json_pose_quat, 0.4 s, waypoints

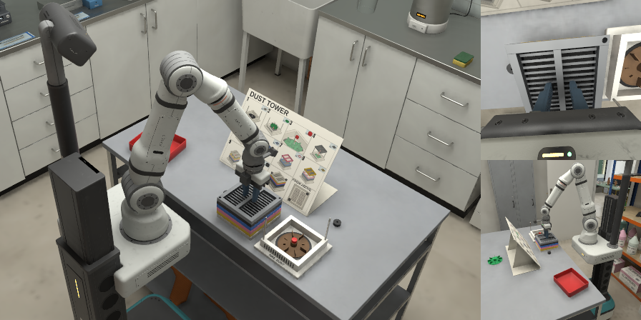R 382 -152 952, -1 0 -100, 2 -100 0, 30. Base. Camera -685 -1038 2283, 57 50 -65, 70 -72 6
{"arm": {"position": [0.382, -0.152, 0.952], "rotation": [0.000, -1.000, -0.012, 0.003], "gripper": 0.030}, "base": [0.000, 0.000, 0.000]}

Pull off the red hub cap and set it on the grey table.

{"arm": {"position": [0.381, -0.222, 0.972], "rotation": [0.002, -1.000, -0.011, 0.004]}}
